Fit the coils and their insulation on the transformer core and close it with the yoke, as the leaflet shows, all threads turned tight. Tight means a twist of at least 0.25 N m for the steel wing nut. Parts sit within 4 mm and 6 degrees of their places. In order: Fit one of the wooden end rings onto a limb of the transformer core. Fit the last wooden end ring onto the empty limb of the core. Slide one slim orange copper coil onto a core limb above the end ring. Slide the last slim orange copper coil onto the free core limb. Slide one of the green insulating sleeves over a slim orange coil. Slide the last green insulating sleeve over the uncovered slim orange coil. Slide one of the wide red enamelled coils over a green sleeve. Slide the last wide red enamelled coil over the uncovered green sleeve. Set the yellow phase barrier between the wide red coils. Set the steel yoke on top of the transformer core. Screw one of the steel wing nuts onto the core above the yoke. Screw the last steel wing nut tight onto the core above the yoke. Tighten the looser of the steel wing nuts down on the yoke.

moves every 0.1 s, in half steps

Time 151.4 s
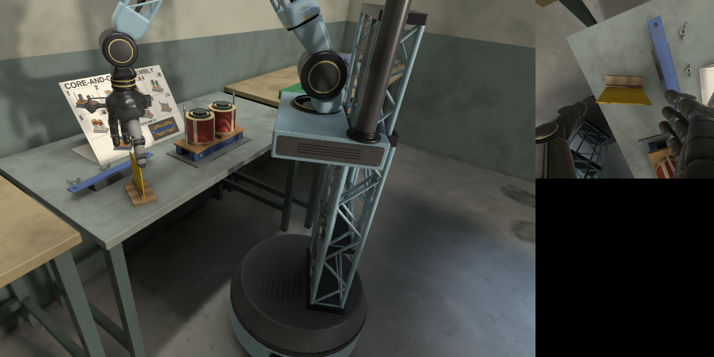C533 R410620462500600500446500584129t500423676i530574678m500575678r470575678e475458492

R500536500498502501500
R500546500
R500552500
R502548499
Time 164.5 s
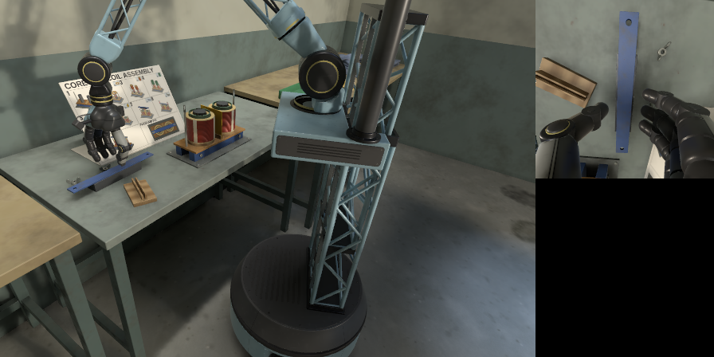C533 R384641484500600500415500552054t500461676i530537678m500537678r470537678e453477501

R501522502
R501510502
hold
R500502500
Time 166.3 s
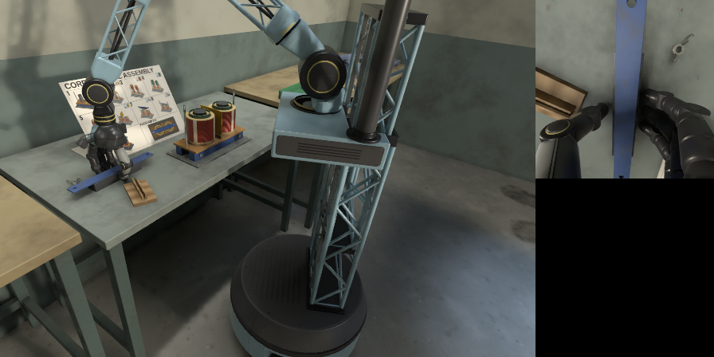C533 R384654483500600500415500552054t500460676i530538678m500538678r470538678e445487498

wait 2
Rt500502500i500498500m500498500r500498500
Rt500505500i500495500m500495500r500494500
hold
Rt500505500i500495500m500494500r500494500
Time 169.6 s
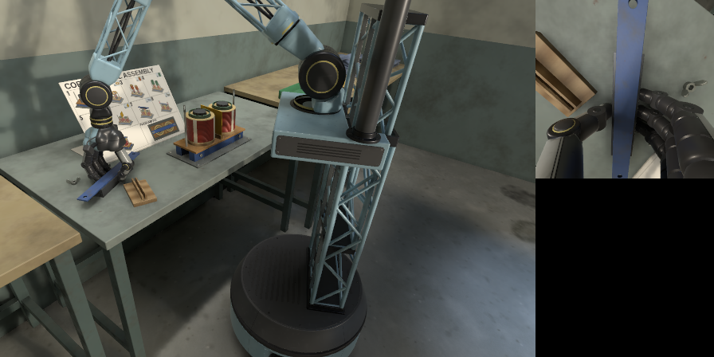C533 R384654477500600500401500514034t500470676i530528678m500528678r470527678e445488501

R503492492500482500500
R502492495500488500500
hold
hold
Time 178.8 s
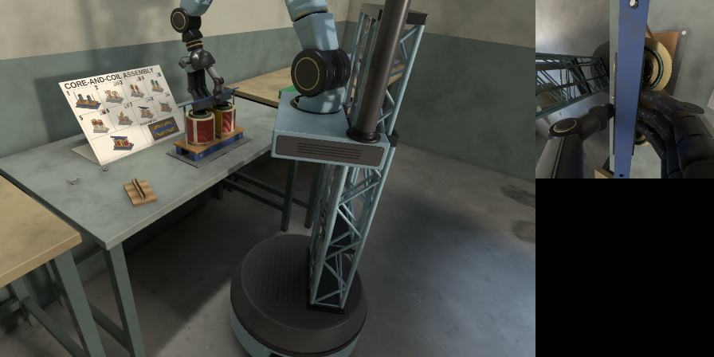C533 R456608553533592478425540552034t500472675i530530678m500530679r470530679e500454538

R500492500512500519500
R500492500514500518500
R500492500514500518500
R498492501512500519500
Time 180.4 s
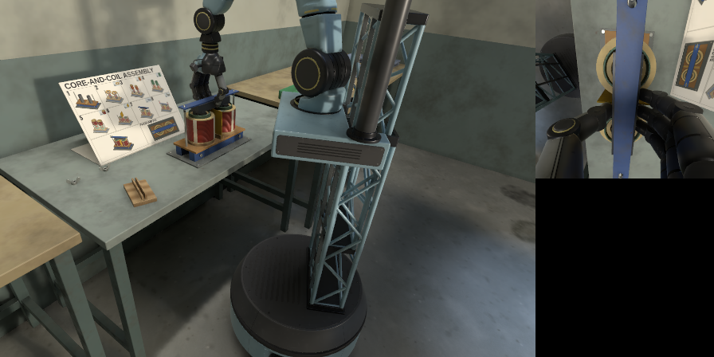C533 R456610554501600501418500557035t500470675i530528678m500528678r470528679e513444524

R500502500t500499500i500501500m500501500r500501500
R500502500
Rt500500499i500501499m500501499r500501499
Rt500499500i500502500m500501500r500501500
Rt500496500i500505500m500506500r500506500
Rt500491500i500508500m500508500r500509500
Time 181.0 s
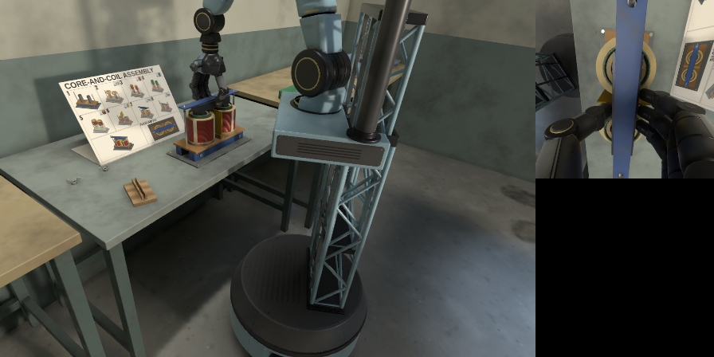C533 R456610554501600501418500557043t500466675i530532678m500532678r470532679e513444524

Rt500490500m500508500
Rt500494501i500505500
hold
R500496500
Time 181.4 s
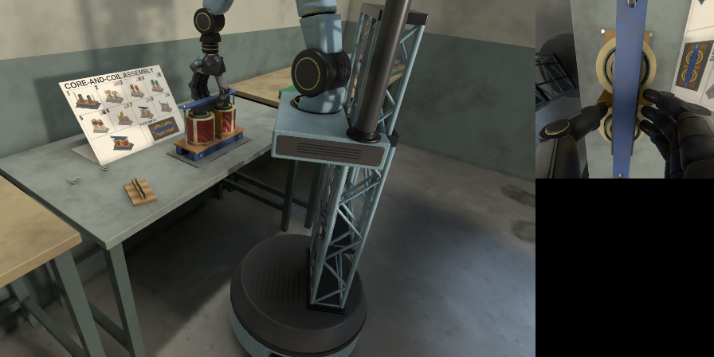C533 R456610554501600501418500557056t500459676i530538678m500538678r470539678e513444524

R500488500
R500478500
R499460498
R495446496500498500500
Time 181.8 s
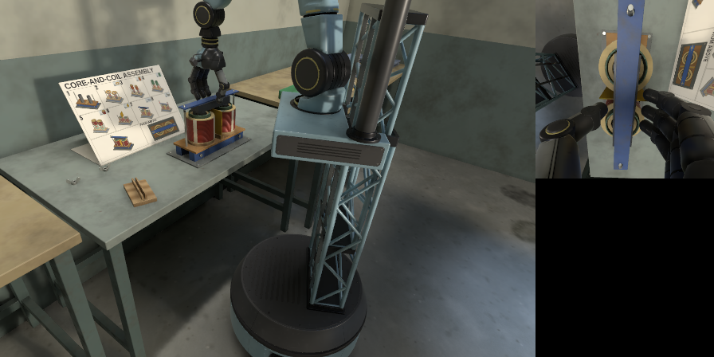C533 R455604554501600501418500557056t500459676i530538678m500538678r470539678e517443520

R483440484500494500500
R465444471500490500500
R442462453500484500500
R426480439500478500500
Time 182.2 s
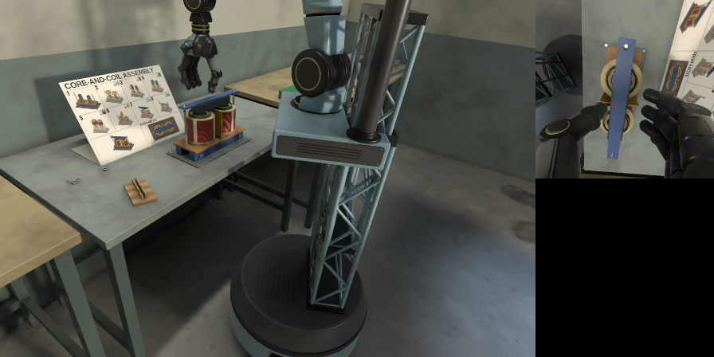C533 R447594546501600502413500549056t500459676i530538678m500539678r470539678e521440513

R415498431499474503500
R409508428499472503500e454516519
R408514426499472503500
R408518426499474503500
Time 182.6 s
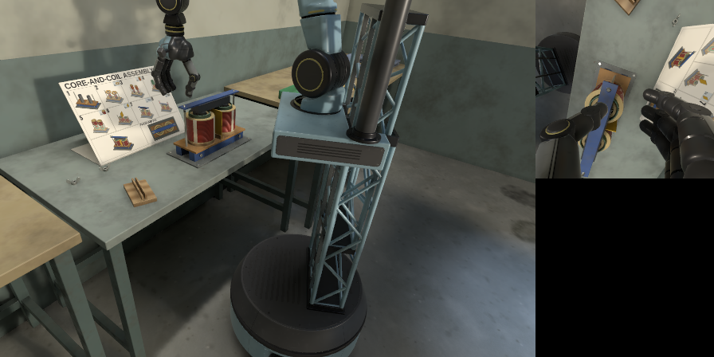C533 R427596531499600502405499530056t500459676i530538678m500539678r470539678e511444516

R410522425499474503500
R412524424499472503500
R411526427499472503500
R411526427499472503500
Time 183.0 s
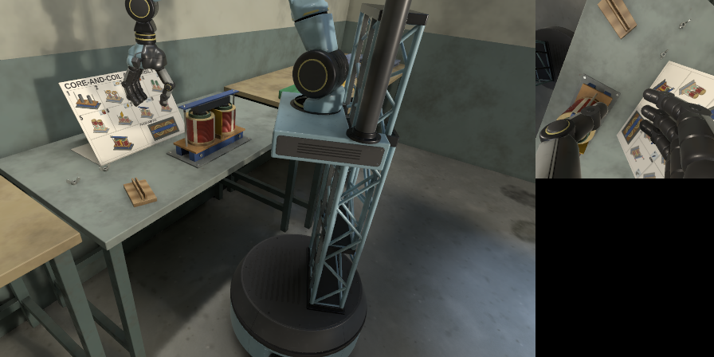C533 R408601515498600501401498510056t500459676i530538678m500539678r470539678e495450519

R411528427500472504500
R412532428498474505500
R412534428497474504500
R413536430499472503500
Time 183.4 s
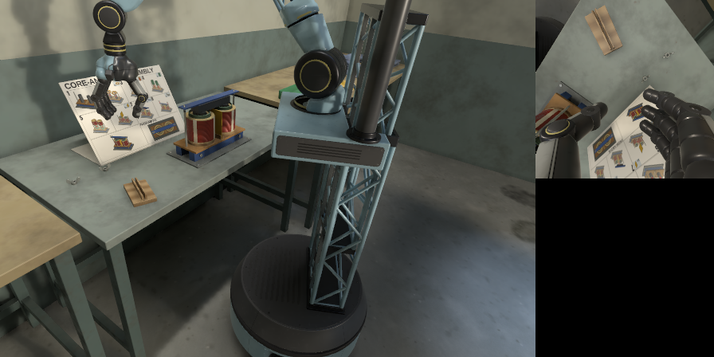C533 R391607501497600500400497493056t500459676i530538678m500539678r470539678e478459518

R414540429500472504500
R414544429500474504500e422560493
R416548433497474504500e420566494
R418556436497472504500e422570488
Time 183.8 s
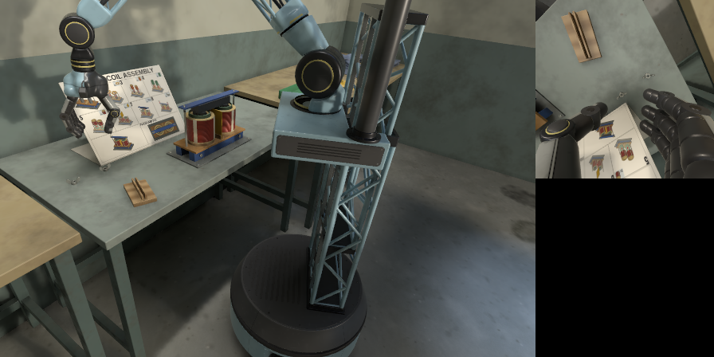C533 R370618485496600498405496471056t500459676i530538678m500539678r470539678e460473516

R424564440500472504500e426574484
R433572444500474504500e431578484
R446580456497476504500e439576486
R459582469497480504500e447570489
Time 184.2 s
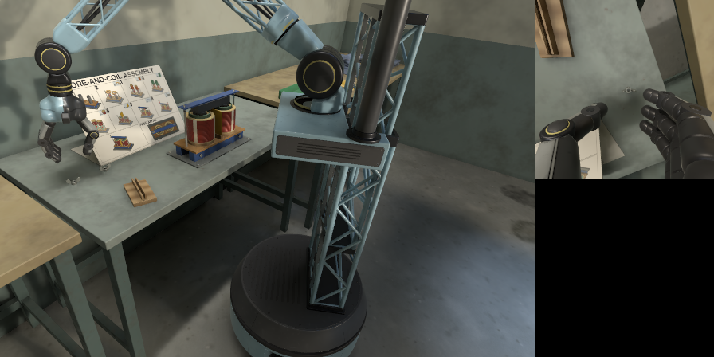C533 R357634474495600497412494453056t500459676i530538678m500539678r470539678e445490513

R475574481499486503500e461556493
R486560491499492503500
R496540497499496503500
R499522503
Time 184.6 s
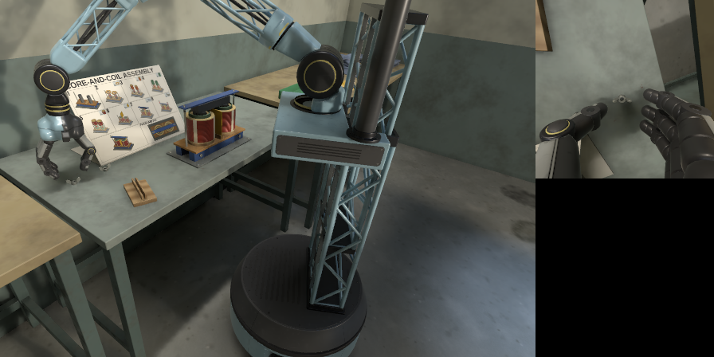C533 R355645472495600496415493448056t500459676i530538678m500539678r470539678e438500512

R501508502
R501504502
hold
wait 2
R500502500t500503500i500499500m500499500r500498500
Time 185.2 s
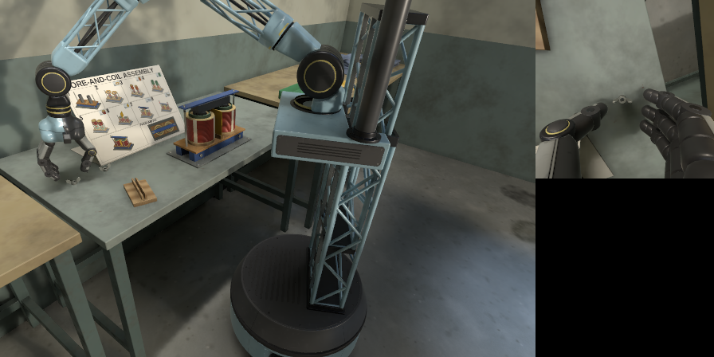C533 R355646472494600496415493448056t500459676i530538678m500539678r470539678e438500512

R503508501500498500500t500506498i500497499m500497499r500497499
R504518500t500502500i500499500m500499500r500499500
R504524500500498500500i500499500m500499500r500499500
R504530500500498500500t500499500
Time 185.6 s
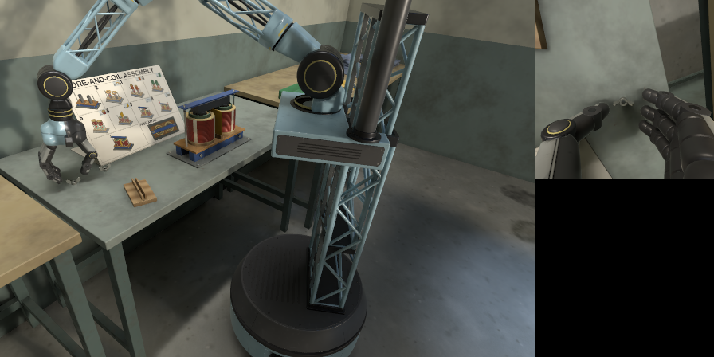C533 R355649472494600496415493447052t500462676i530537678m500537678r470537678e437502511

R503530501
R502520499
R500510500
hold
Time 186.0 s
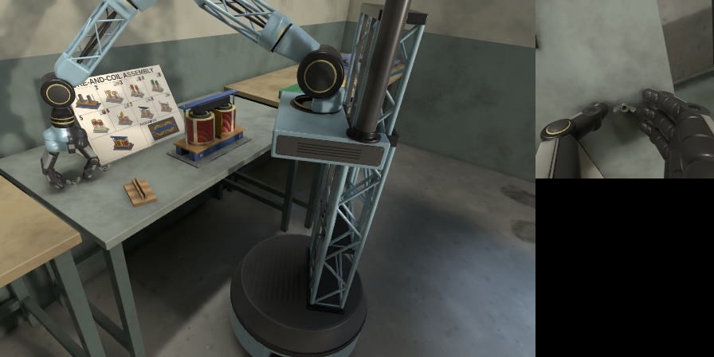C533 R356654472494600496416493447052t500462676i530537678m500537678r470537678e435504511

R501502502
R500502500
hold
hold
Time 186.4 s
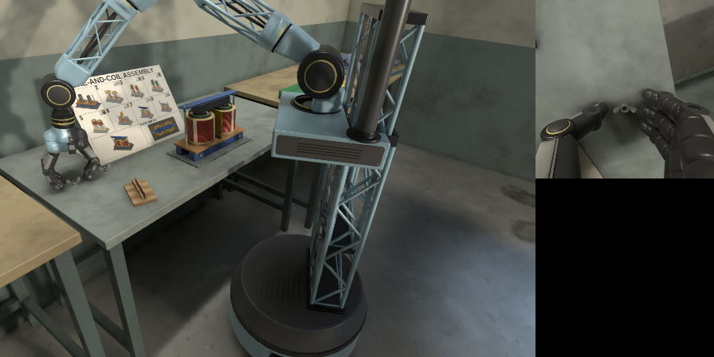C533 R356654472494600496416493447052t500462676i530537678m500537678r470537678e435505511

hold
Rt500501500i500498500m500498500r500498500
Rt500505500i500495500m500495500r500494500
Rt500508500i500492500m500491500r500491500
Rt500511500i500489500m500489500r500494500
Rt500505500i500495500m500495500r500495500
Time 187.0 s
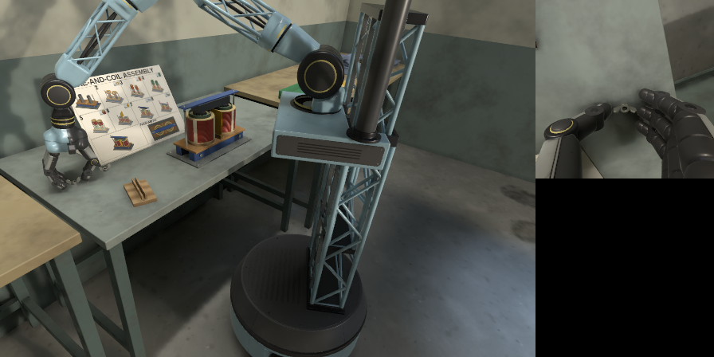C533 R356654472494600496416493447038t500468676i530530678m500530678r470529678e435505511

Rt500499500i500495500m500499500r500495500
Rt500505498i500499499m500496498r500497499
Rt500513496i500495498m500492497r500494498
R500498500t500520493i500493497m500489497r500492497
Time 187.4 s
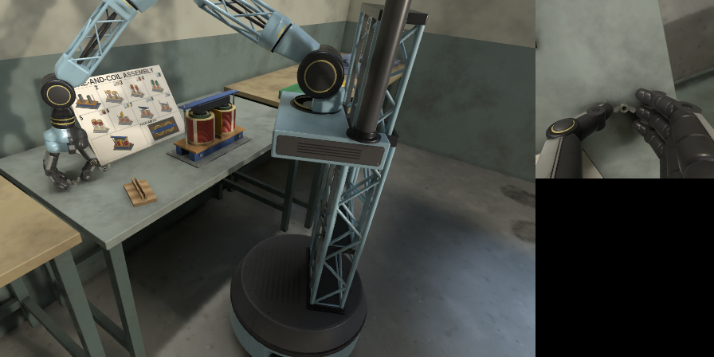C533 R356654472494600496416493447036t500470675i530525677m500529678r470525677e435505511

R503492501t500518494m500488497
R503482501t500515495i500495499m500484496r500495499
R506462504t500512497i500497500m500481495
R511438508t500510497m500480495
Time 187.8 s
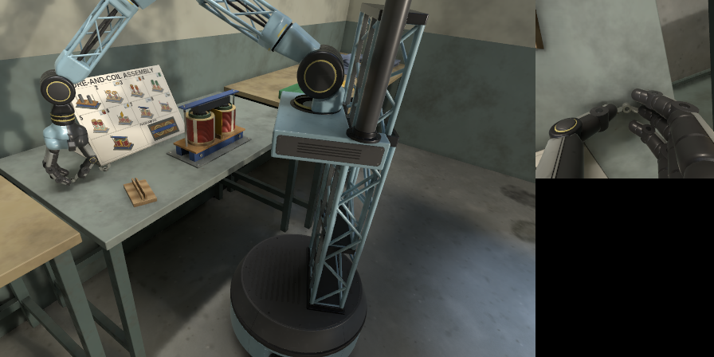C533 R356650472494600496416493447034t500475674i530519675m500533679r470518675e437502511

R524416517500498500500t500509498m500483496
R538404526t500508498i500501501m500485497r500501501e555426528
R551402534t500507499m500486497e567420533
R563406544t500506499i500502501r500502501e575418536
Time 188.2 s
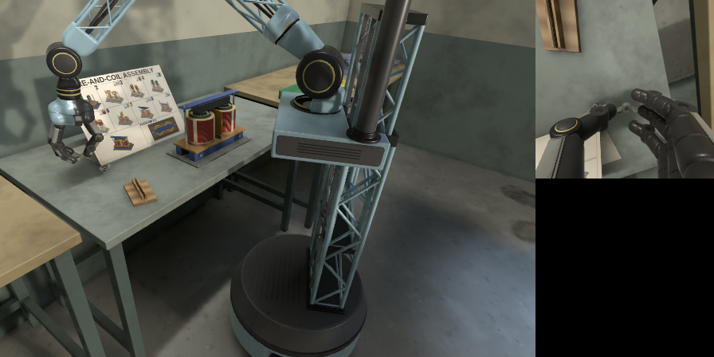C533 R364631477493600496416492446035t500474675i530519676m500532679r470518676e448486516

R575414549t500505499i500502501m500487498r500502501e581418535
R582422555t500504499i500503501m500488498r500503501e585422535
R586432559t500503499i500503501m500490498e589428533
R589438560501498497500t500502499i500503500r500503500e592432530
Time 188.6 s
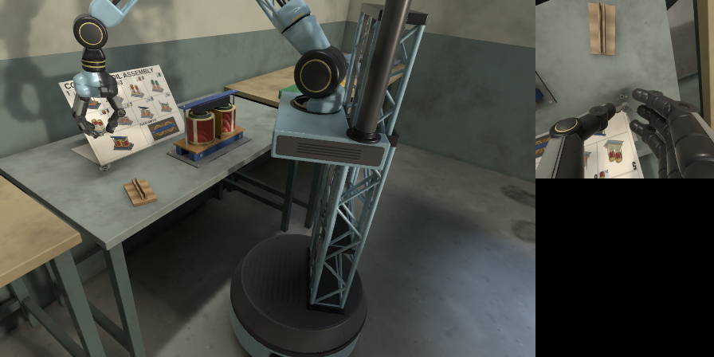C533 R380614488493600496416492446035t500473676i530521677m500531679r470521677e467469523

R593442563t500502499m500491497
R593446563i500502500r500502500
R596450565t500505499i500501500m500490497r500501500
R596454565t500509498i500498500m500489498r500498500
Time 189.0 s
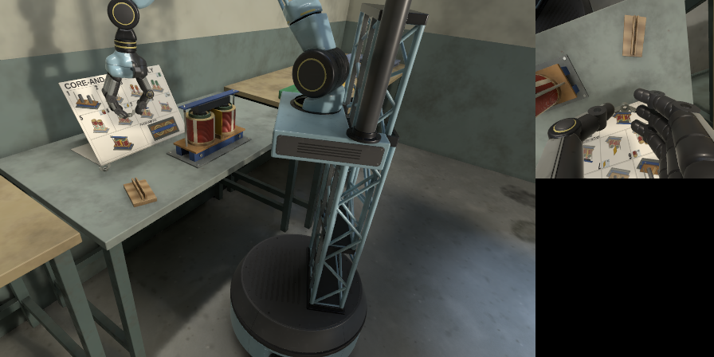C533 R400603501493600496417492445036t500471676i530523677m500530678r470523677e488455526

R595460563t500512496i500497499m500488497r500497499
R593466563499498498500
R590470562t500510497
R589474560t500508498i500499500m500488497r500499500
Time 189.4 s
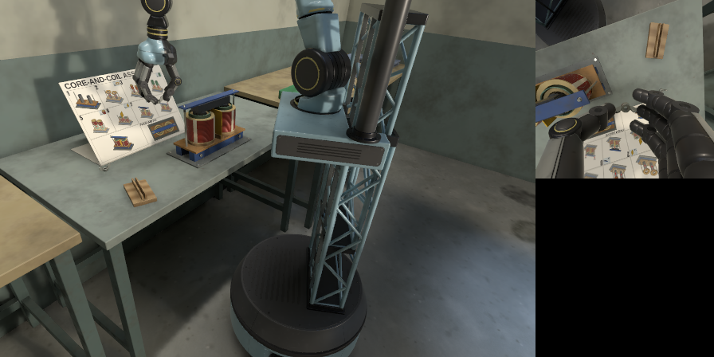C533 R420595514493600496417492445035t500473675i530521676m500531679r470520676e509446524

R580482556m500487497e567474464
R568494549501500497500
R546502533t500507498
R527506518i500501500m500488497r500501500
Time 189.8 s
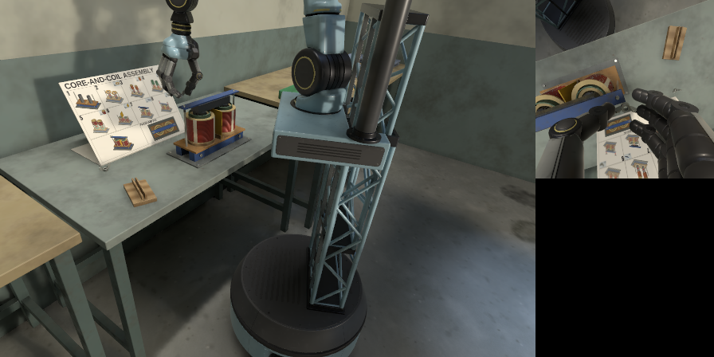C533 R434593524493600496417492444035t500472676i530520676m500531679r470520676e521441518

R513506507m500489497
R504502503t500506498
R501500502m500488497
hold
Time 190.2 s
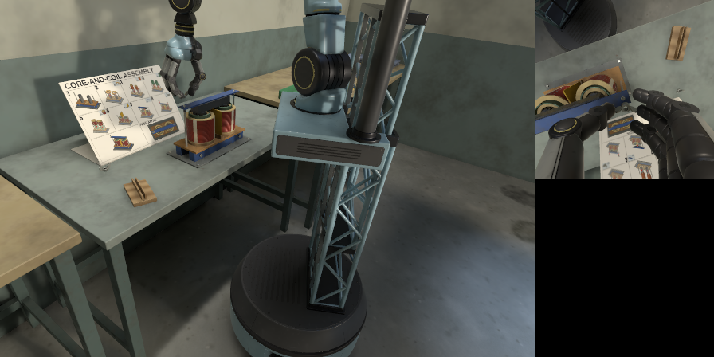C533 R436593525494600496417492444035t500472676i530521676m500531679r470521676e521441518

Rt500507498
Rt500508498m500487497
Rr500499500
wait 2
R500502500
R500506500
R502512499499500503500
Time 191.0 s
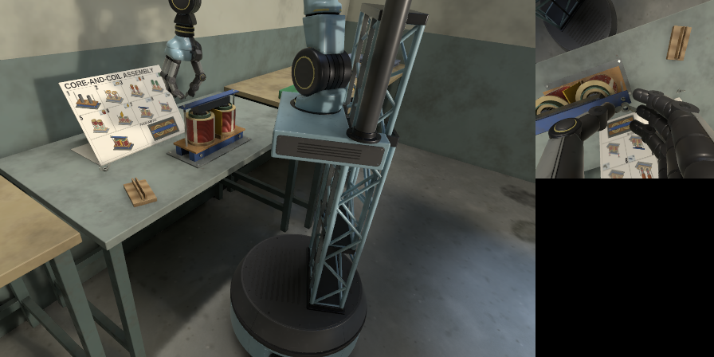C533 R436594525494600496417492445035t500472676i530521676m500530679r470520676e521442519

R502518499
R502524499
R500526500501502502500t500507499m500488497r500501501
R501522502501508502500
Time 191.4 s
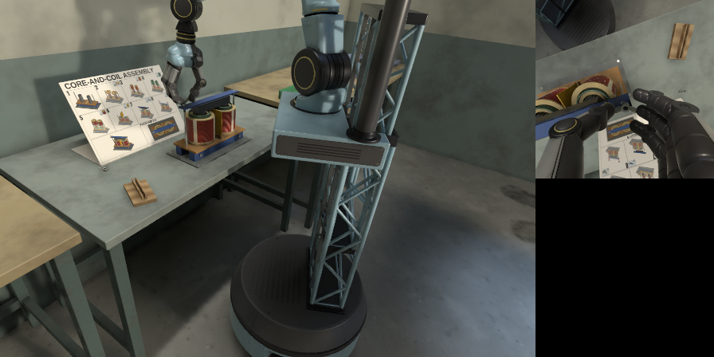C533 R436599525492600496416491446035t500472676i530521676m500530679r470521677e518443521

R502514499500518500500
R499508498500536500500t500507498i500500501m500490497
R499506498500552500500t500506499i500501501r500501500
R499504498498564501500t500505499m500491498
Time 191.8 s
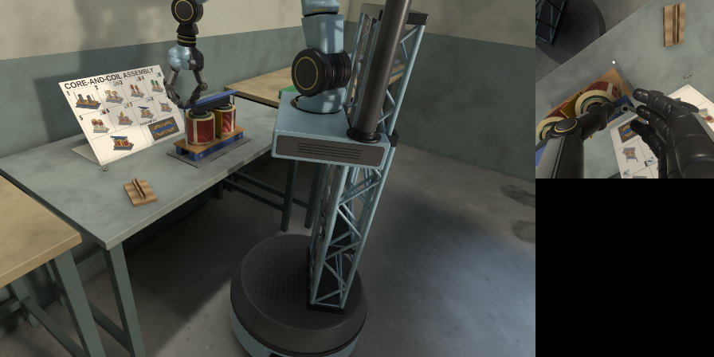C533 R436601525492600498404492472035t500471676i530522677m500530678r470521677e516443519

R500504500498572501500i500501500
R500504500500574500500
R499502498500570500500t500504498
R499500498501558502500m500492498
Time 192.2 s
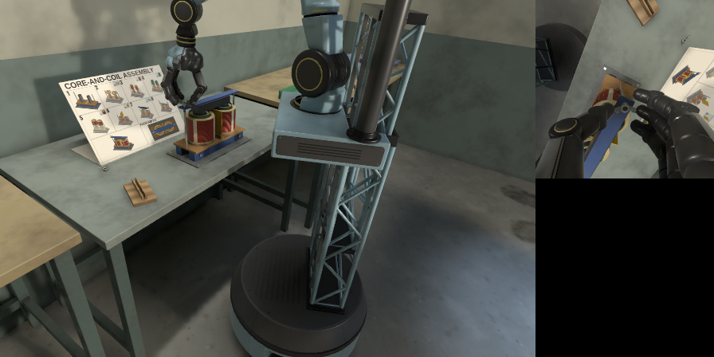C533 R436601524492600502403491523036t500471676i530522677m500529678r470522677e515442513

R498498501501544502500t500505498m500491498
R500496500500528500500t500508498i500499500m500490498r500499500
R500496500500514500500t500510497i500498499m500489497r500498499
R500494500t500511497m500488497
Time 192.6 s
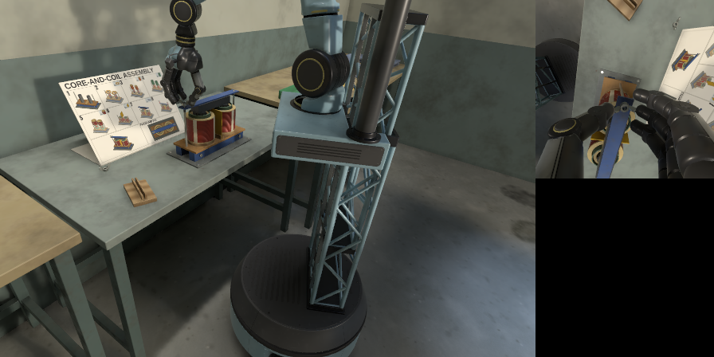C533 R436600524492600504408491539035t500471676i530521677m500529679r470521677e515442511

hold
Ri500499500
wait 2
Rt500506498m500492498
R498496501499502498500t500502500m500498500
R498498501498502496500t500499500i500501500m500501500r500501500
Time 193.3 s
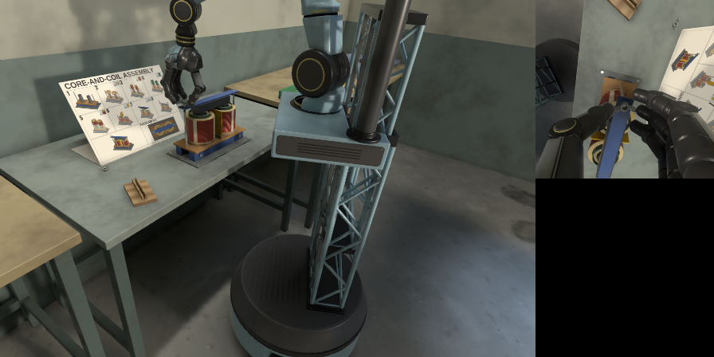C533 R436600524492600504409491540036t500470676i530520676m500530679r470520676e515441511

R498500501498500496500
R498500501498500496500i500502500m500501500r500502500
R495502498496500497500t500500499i500502500m500501500r500502500
R465502484t500497500i500504500m500504500r500504500
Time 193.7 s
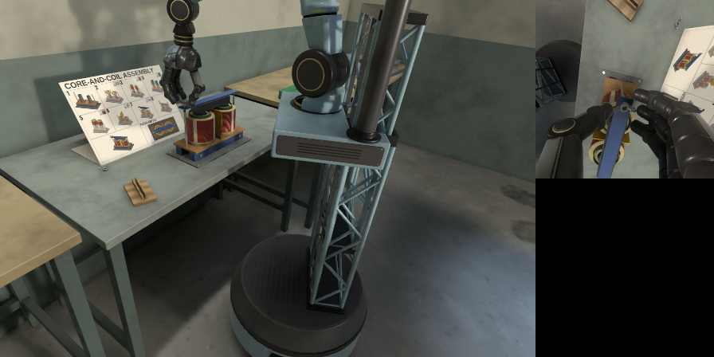C533 R436600524495600502408494540039t500468676i530522676m500531679r470522676e514442512

R435502475t500493500i500510501m500506500r500510501
R423504494t500491499i500514501m500509499r500514501
R437504526t500493499i500513501m500506499r500513501
R463500550500500500500t500496500m500503500
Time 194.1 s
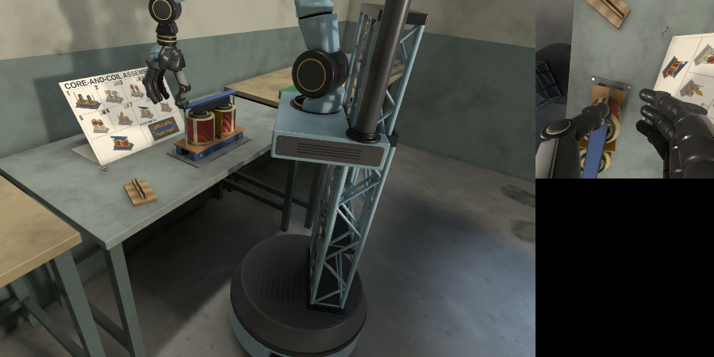C533 R422601524495600502408495540055t500460676i530534677m500538678r470534677e504446516

R489500557m500501500e496510531
R519500551
R545500540t500501500m500499500
R557500511
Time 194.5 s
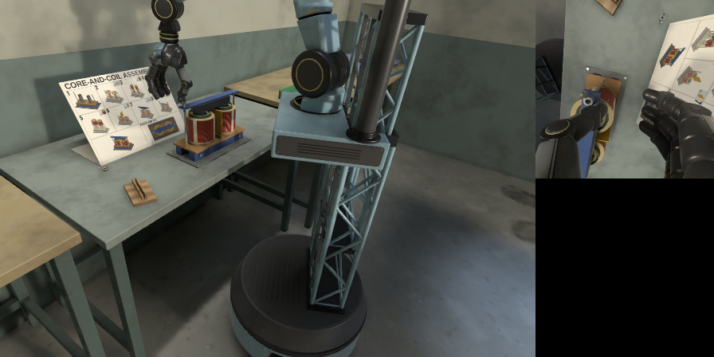C533 R423601534496600502408495540056t500460676i530537678m500539679r470538678e506446521

R558502482
R538502456i500501500
R513500442t500497500
R481500445
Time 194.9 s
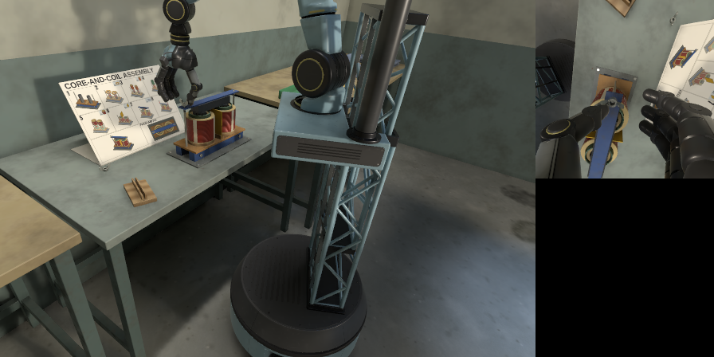C533 R432601527495600502408495540054t500461676i530538678m500538679r470538678e511444516

R457500459t500497500
R444500491
R444500522
R466500547t500502500
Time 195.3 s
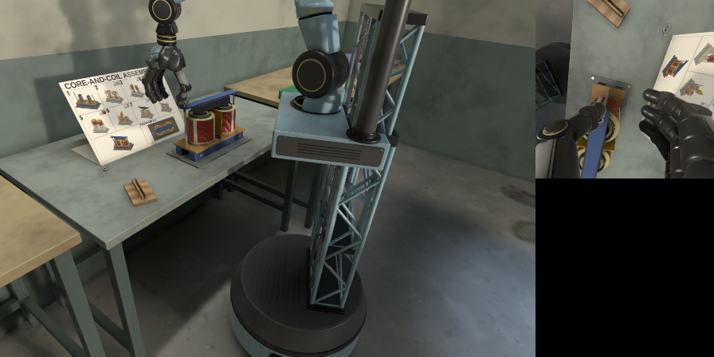C533 R422601525496600502408495540059t500456676i530538678m500538679r470538678e504446517

R492500558t500503500
R524500551t500504500
R547500534
R559500506t500502500
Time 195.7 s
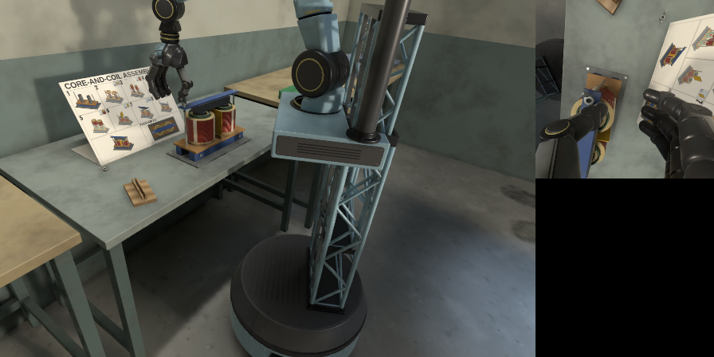C533 R425601534495600502409495540054t500461676i530538678m500538679r470538678e506446520

R556500478
R535502450t500498500
R507502440t500497500
R475502447t500496500e482504496
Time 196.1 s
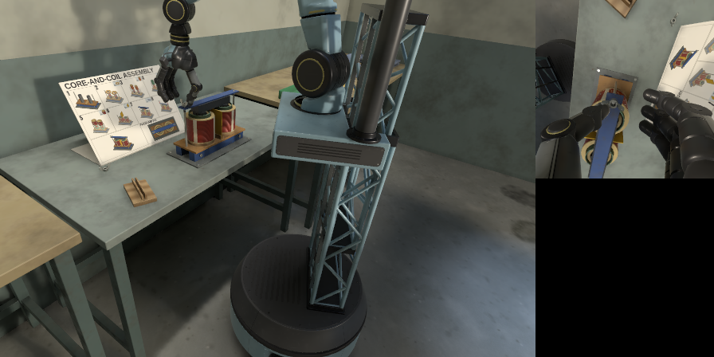C533 R432601527495600502408495540054t500461676i530538678m500538679r470538678e510444515

R451500466
R443500498t500498500
R447500525
R470500547t500502500
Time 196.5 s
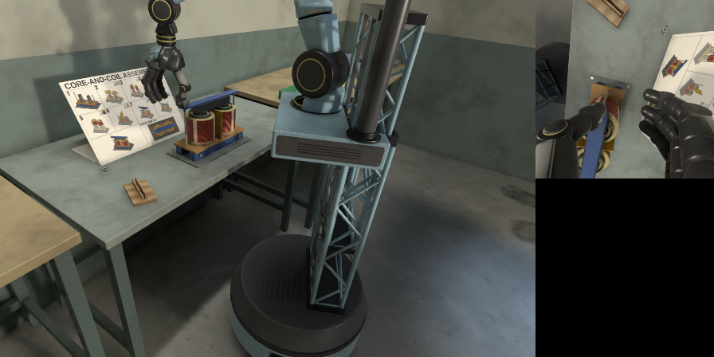C533 R422601525496600502408495540059t500456676i530538678m500538679r470538678e503446518

R496500558
R528500551t500504500
R552500532
R560500499t500502500
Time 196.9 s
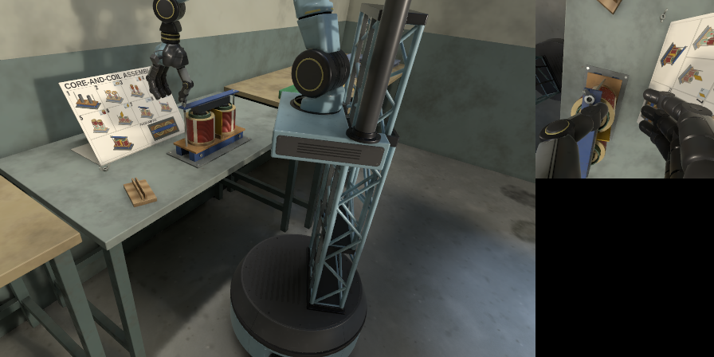C533 R425601535495600502409495540054t500461676i530538678m500538679r470538678e506446521

R554500470
R528502450t500498501
R501502441t500497501
R471500452t500496501
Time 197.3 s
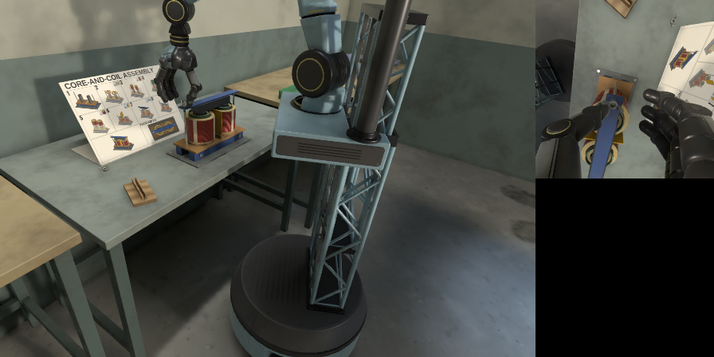C533 R431601526495600502408495540054t500461676i530538678m500538679r470538678e510444515

R449500470
R443500502t500499500
R450500530
R477500552
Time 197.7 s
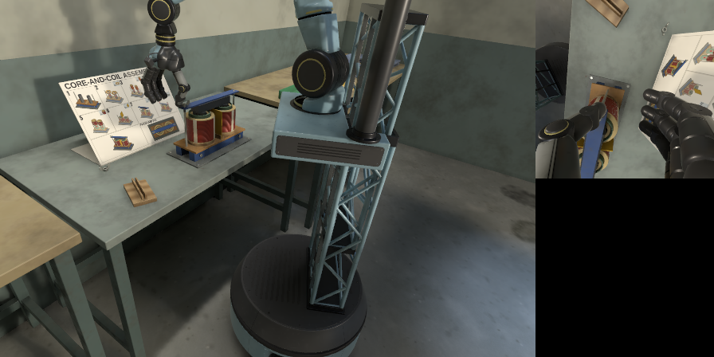C533 R421601525496600502408495540059t500456677i530538678m500538679r470538678e503447518

R503500559t500503499e507504530
R533500546
R554500526t500503499
R559500492
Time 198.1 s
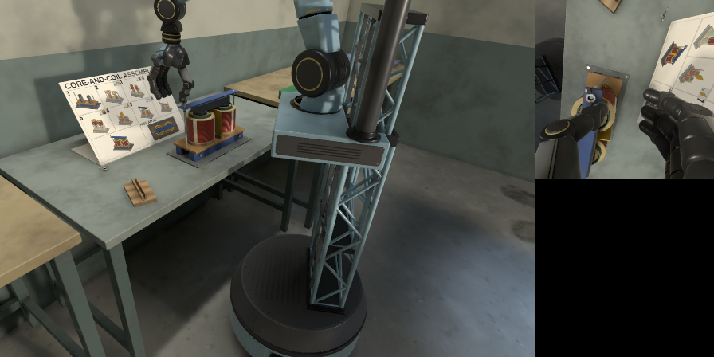C533 R424601534495600502409495540055t500460676i530538678m500538679r470538678e507446521

R550500466
R525502447t500497500
R495502442t500496501
R466502455
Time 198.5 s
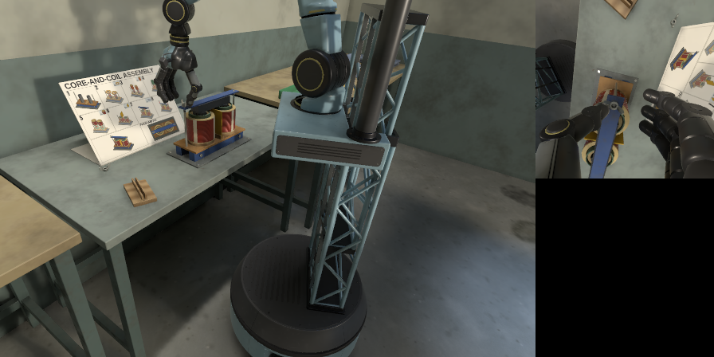C533 R431601526495600502408495540055t500460675i530538678m500538679r470538678e510444516

R445500476t500497501
R443500507
R455500534t500501500
R483500551t500503500
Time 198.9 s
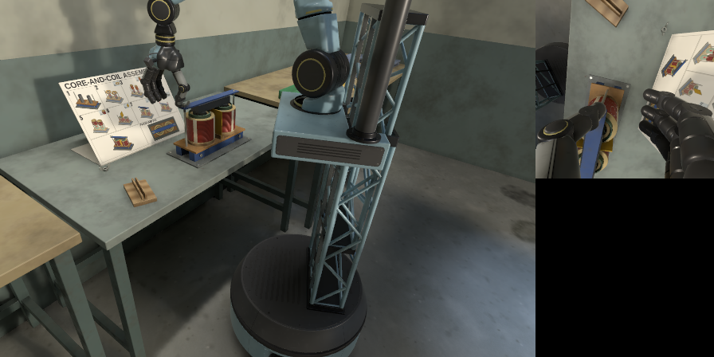C533 R421601526496600502408495540059t500456676i530538678m500538679r470538678e503447519

R508500554
R514500536t500504499
R508500516t500503499
hold
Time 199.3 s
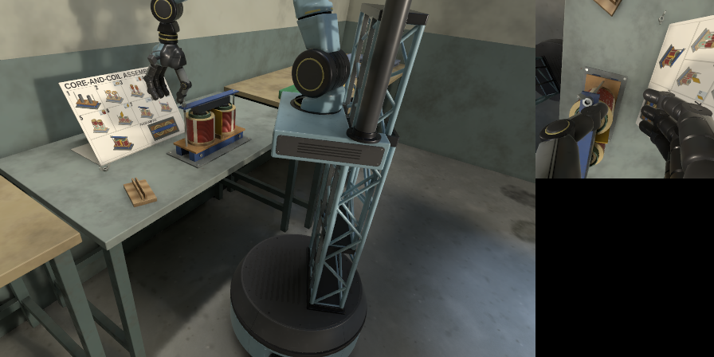C533 R422601533495600502408495540055t500460676i530538678m500538679r470538678e504447521

hold
R526500507t500499500
R549500508
R557500489
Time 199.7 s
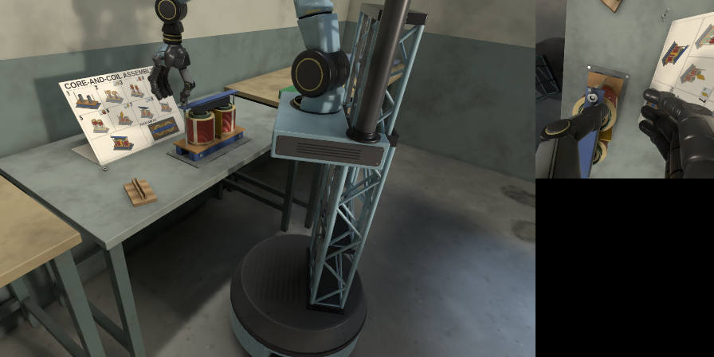C533 R427601535495600502408495540053t500462675i530538678m500538679r470538678e507446520

R544500464t500497501
R515502445t500496501
R492500446t500496501
R500500464t500496501
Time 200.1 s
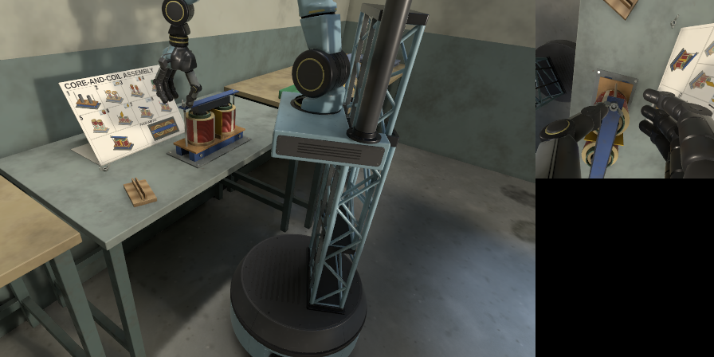C533 R431601525495600502408495540056t500459676i530538678m500538679r470538678e510444515

R517496485
R521478496t500499500
R509462500t500501499
R502472499t500502499
